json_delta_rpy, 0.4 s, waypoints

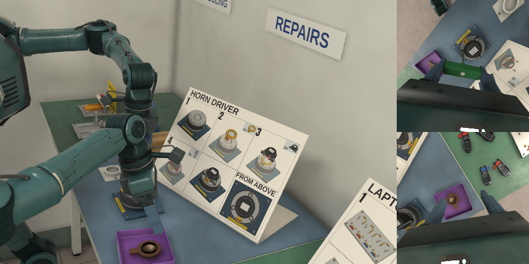R 441 -335 147, 33 -9 -94, -15 -99 5, 80. L 422 -113 176, 0 0 -100, 70 72 0, 75. Base. Camera 293 -1089 707, 25 87 -42, 97 -24 9

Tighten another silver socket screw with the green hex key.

{"right": {"position": {"x": 0.7, "y": -0.3, "z": 0.2}}, "left": {"position": {"x": 0.0, "y": -1.3, "z": -5.0}, "rotation": {"roll": -0.1, "pitch": -0.2, "yaw": -50.1}, "grip": 0.60}, "base": {"forward": -0.1, "left": -0.1, "turn_left": 0.0}}
